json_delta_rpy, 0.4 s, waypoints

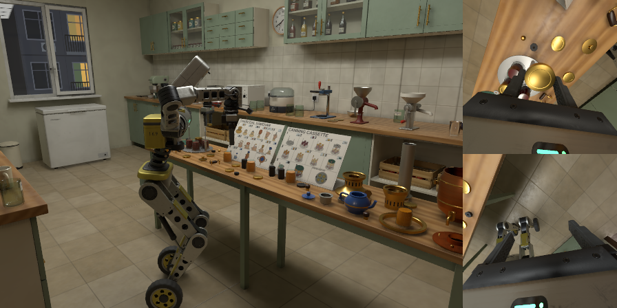R 335 -323 300, 0 0 -100, 0 -100 0, 110. L 187 608 226, 0 -1 -100, -51 -86 0, 57. Base. Camera 298 -1813 616, 2 97 -25, 100 -3 -1

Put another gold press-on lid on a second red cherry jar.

{"right": {"position": {"x": 0.0, "y": 0.2, "z": 0.2}}, "left": {"position": {"x": -46.6, "y": 108.0, "z": -10.1}, "rotation": {"roll": 0.4, "pitch": 0.1, "yaw": 0.0}, "grip": 0.42}}
